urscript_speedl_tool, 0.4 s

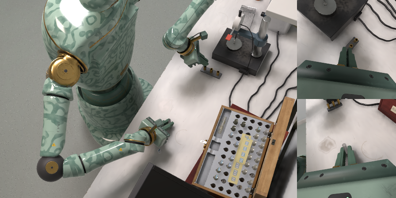R -46 1281 539, 57 57 58, 71 1 -71, 9. L 110 1239 788, 58 82 -1, -1 -1 -100, 4. Camera 1301, -9 89 45, 100 10 0

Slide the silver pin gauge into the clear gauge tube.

speedl(in_tool([0.026, 0.001, -0.018, 0.00, 0.00, 0.00]), a=5) # right
rq_move(255) # right
speedl(in_tool([0.016, 0.000, -0.023, 0.00, 0.00, 0.00]), a=5) # left
rq_move(255) # left
